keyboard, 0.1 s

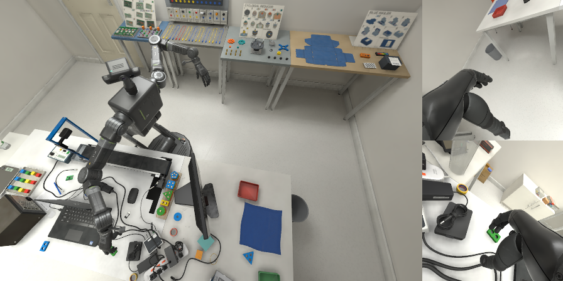R -578 1068 -79, 0 100 1, -24 1 -97, 56, tips 15 11 124, 24 82 125, 6 82 125, -10 40 66, -22 39 59. L -111 952 1067, 0 100 0, -62 0 78, 96, tips 15 12 123, 21 -106 124, 4 -106 125, -13 -107 122, -28 -104 102. Base. Camera 1163, -3 88 47, 100 3 0

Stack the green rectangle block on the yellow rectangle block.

R> a11 f7 s10 e4
